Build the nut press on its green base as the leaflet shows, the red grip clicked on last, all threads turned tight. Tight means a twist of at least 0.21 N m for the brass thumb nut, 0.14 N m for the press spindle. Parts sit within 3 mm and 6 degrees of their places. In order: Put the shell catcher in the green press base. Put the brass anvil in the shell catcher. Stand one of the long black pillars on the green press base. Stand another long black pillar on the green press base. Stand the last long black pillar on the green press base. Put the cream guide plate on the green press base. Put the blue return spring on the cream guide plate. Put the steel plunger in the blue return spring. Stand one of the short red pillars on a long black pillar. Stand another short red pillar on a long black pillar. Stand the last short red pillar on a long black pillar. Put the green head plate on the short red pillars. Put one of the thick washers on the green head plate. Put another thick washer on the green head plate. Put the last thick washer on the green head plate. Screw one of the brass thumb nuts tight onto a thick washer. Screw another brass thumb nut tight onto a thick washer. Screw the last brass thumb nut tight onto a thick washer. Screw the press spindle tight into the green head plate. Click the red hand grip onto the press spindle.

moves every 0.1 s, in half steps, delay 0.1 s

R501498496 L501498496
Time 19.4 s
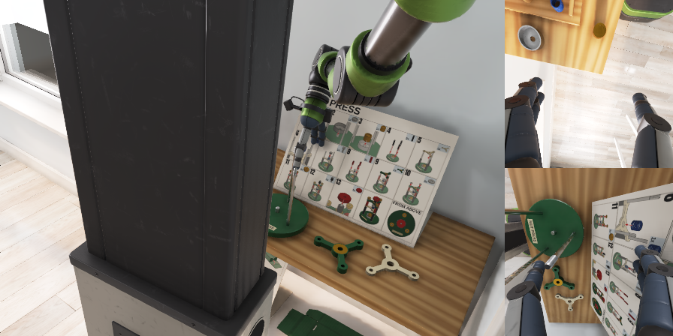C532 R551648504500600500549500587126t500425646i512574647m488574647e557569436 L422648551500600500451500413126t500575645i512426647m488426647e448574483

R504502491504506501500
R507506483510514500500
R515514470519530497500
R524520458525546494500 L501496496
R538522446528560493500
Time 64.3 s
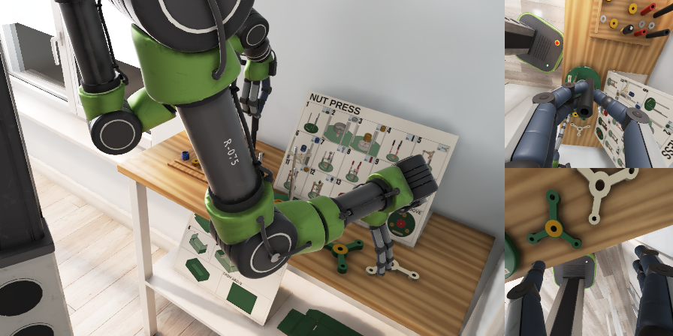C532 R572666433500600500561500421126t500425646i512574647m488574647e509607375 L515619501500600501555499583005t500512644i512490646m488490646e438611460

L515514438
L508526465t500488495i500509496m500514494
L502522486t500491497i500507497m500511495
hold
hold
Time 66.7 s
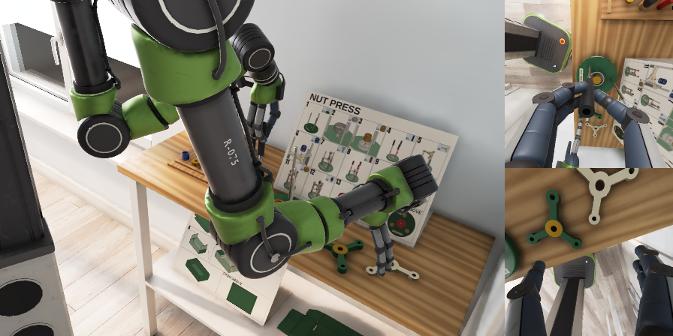C532 R572666433500600500561500421126t500425646i512574647m488574647e509607375 L519628488499600497563503578006t500513645i512490646m488490646e434611457

hold
L498522498
L498544498
L498568498
L498578500498500498500
L496578499494500491500
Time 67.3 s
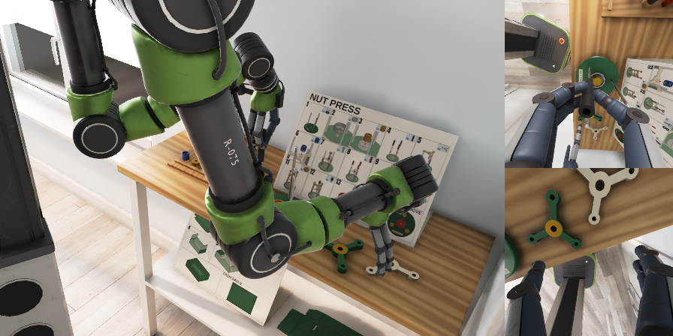C532 R572666433500600500561500421126t500425646i512574647m488574647e509607375 L519634488499600497563503578006t500513645i512490646m488490646e431611456

L496568501489500484500
L494554501483500479500t500489495m500512495
L494544501482500476500t500490496i500506498m500511495
L496536501480500474500
L496534501480500474500
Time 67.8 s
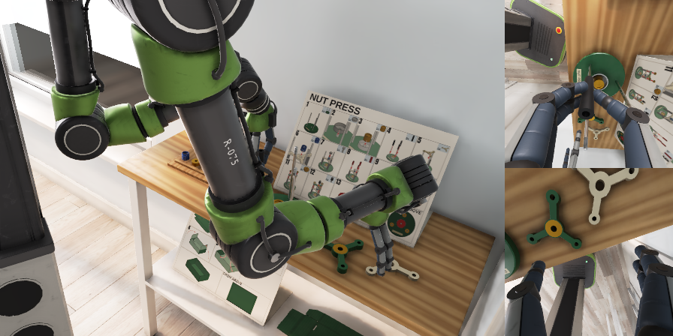C532 R572666433500600500561500421126t500425646i512574647m488574647e509607375 L519648488510599488564503577006t500513645i512490646m488490646e421611453

L496536501480500474500m500512495
L496542501480500476500
L496554501483500479500
L496566499488498486500t500489496i500508497m500513494
L498576500494498491500t500487495i500510496m500514493
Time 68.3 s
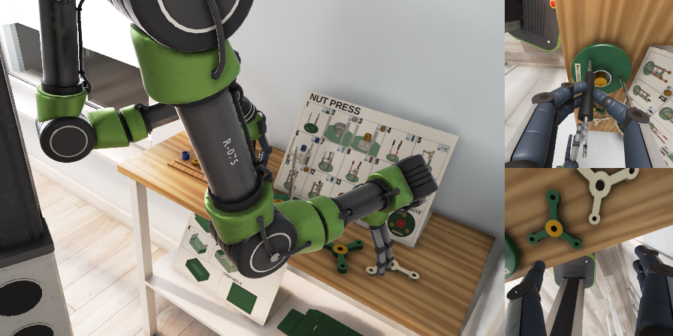C532 R572666433500600500561500421126t500425646i512574647m488574647e509607375 L518656489525594476564503577006t500513645i512489646m488490647e417610450

L498580498t500489496i500509497m500513494
L498568498t500487495i500510496m500514493
L498550498t500486494i500512496m500516492
L498528498
hold
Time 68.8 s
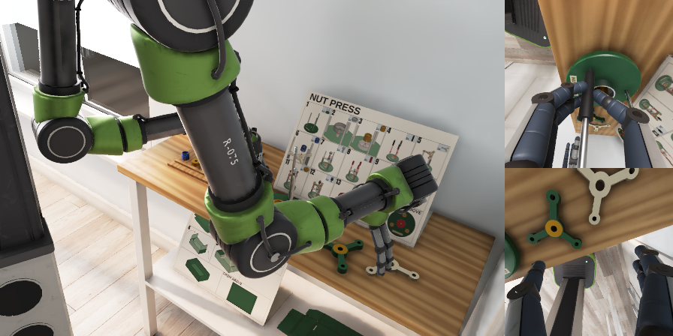C532 R572666433500600500561500421126t500425646i512574647m488574647e509607375 L518670489528592473564503577006t500513645i512489646m488490647e416610449

hold
hold
Lt500489496i500509497m500512495
Lt500496499i500503499m500504498
Lt500501500i500499500m500499500
Lt500502500i500498500m500498500
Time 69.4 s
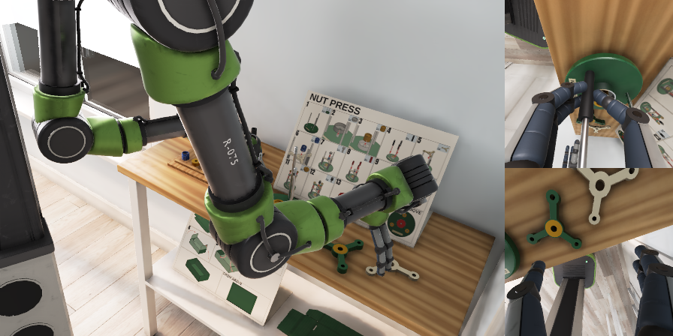C532 R572666433500600500561500421126t500425646i512574647m488574647e509607375 L518672489528592474564503577007t500514645i512489646m488490647e416610449

Lt500503500i500496500m500497500
Lt500504499i500495500m500496499
Lt500507500i500492500m500491499
Lt500505500i500494500m500493499
Lt500502501m500495500
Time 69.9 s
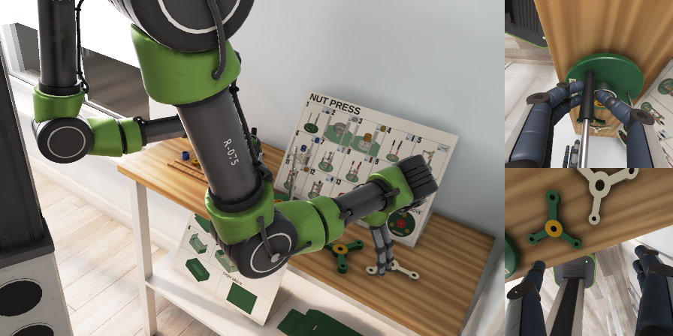C532 R572666433500600500561500421126t500425646i512574647m488574647e509607375 L518672489528592473564503577022t500521645i512481646m488482646e416610449

hold
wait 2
L500494500
L500478500
L498456500
L498426498
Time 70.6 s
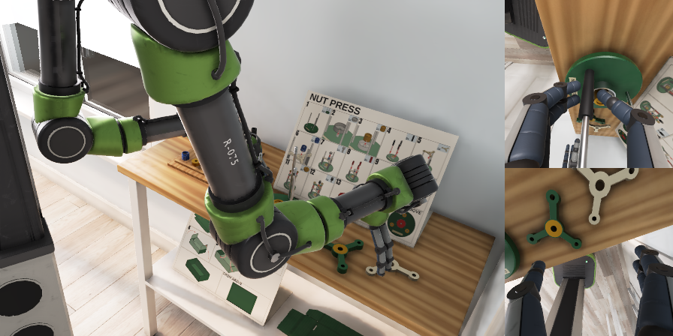C532 R572666433500600500561500421126t500425646i512574647m488574647e509607375 L519670489529592473564503577024t500521646i512480646m488480646e416610449

L498404498
L498390498
L498384500
L498384500
L497388504
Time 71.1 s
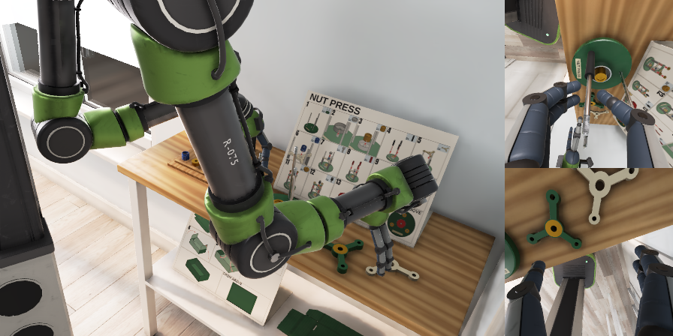C532 R572666433500600500561500421126t500425646i512574647m488574647e509607375 L518650489529592474563502577024t500521646i512480646m488480646e415610449

L493402519502496502500
L485420540503490507500
L476446575505480509500
L471470605506474513500
L470490625507468516500
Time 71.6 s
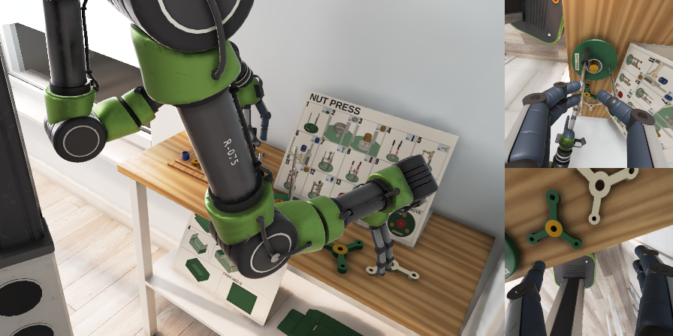C532 R572666433500600500561500421126t500425646i512574647m488574647e509607375 L516633497528593477558503581024t500521646i512480646m488480646e421611451

L468504632509466516500
L470514633511466516500
L474522634511466516500
L477526632509466518500
L480530633509466518500
